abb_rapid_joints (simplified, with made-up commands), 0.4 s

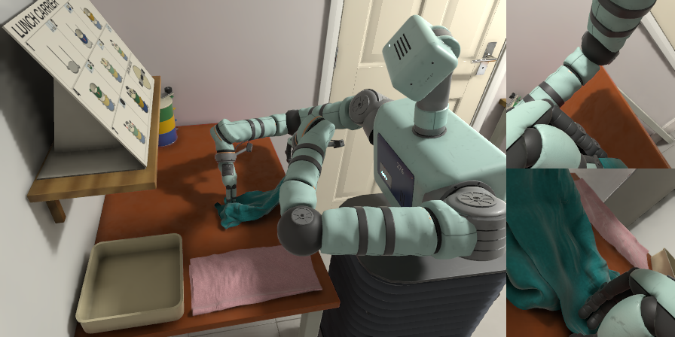R joints 44 53 -24 96 121 -96 -25, 502 -220 13, 0 1 -100, 5 100 1, 16, tips 13 25 104, 18 54 105, 4 53 105. L joints 98 16 -65 112 83 -79 65, 317 -195 151, 2 -9 -100, -23 97 -9, 0, tips 10 -33 105, 16 -40 105, 3 -41 106. Torso joints 175. Base. Camera 551 629 753, -11 -80 -59, -99 13 1
T_ROB_R: MoveAbsJ [44.1,53.4,-23.7,96.0,120.5,-96.0,-25.1], v10, fine, tool0;
T_ROB_R: g_MoveTo 15.8;
T_ROB_R: Set_thumb [13.0,25.1,104.4];
T_ROB_R: Set_index [17.7,54.3,104.9];
T_ROB_R: Set_middle [3.6,52.8,104.8];
T_ROB_L: MoveAbsJ [97.6,15.6,-65.5,112.3,82.8,-78.9,64.5], v10, fine, tool0;
T_ROB_L: g_MoveTo 0.0;
T_ROB_L: Set_thumb [9.5,-33.1,105.3];
T_ROB_L: Set_index [15.8,-40.3,104.6];
T_ROB_L: Set_middle [2.7,-40.7,106.5];
Set_torso [175.0];
Set_base [0.0,0.0,0.0];

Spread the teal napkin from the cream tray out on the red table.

T_ROB_R: MoveAbsJ [44.0,53.4,-23.7,95.9,120.4,-96.1,-25.2], v10, fine, tool0;
T_ROB_R: g_MoveTo 4.9;
T_ROB_R: Set_thumb [13.0,31.2,104.4];
T_ROB_R: Set_index [17.7,48.6,105.0];
T_ROB_R: Set_middle [3.6,46.5,104.9];
T_ROB_L: MoveAbsJ [97.6,15.6,-65.5,112.2,82.8,-78.9,64.5], v10, fine, tool0;
T_ROB_L: Set_thumb [13.5,-48.7,100.2];
T_ROB_L: Set_index [16.3,-31.3,100.6];
T_ROB_L: Set_middle [3.8,-34.1,102.9];
Set_base [-0.1,0.2,0.0];
